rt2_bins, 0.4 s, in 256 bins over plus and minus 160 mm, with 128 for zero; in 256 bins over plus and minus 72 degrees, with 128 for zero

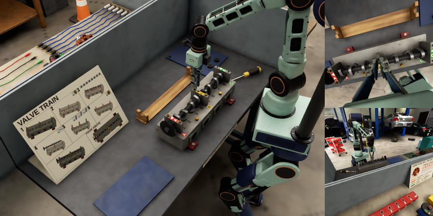R 391 47 187, -1 0 -100, -28 -96 0, 9. Base. Camera 159 1109 1140, 24 -65 -72, -94 -34 0

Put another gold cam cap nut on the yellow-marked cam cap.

0 130 130 119 128 128 127 254 128 128 128
